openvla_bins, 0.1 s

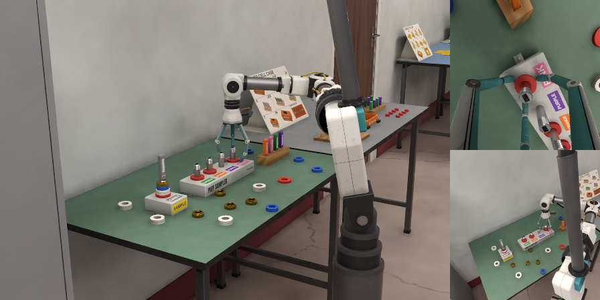R 30 31 2447, 1 96 29, -3 29 -96, 56, tips 0 -34 199, 30 17 199, -30 18 199. Base. Camera 795, -2 -96 -29

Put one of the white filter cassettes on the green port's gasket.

127 119 125 128 128 128 93 128 128 128 128 128 128 128 128 128 128 128 128
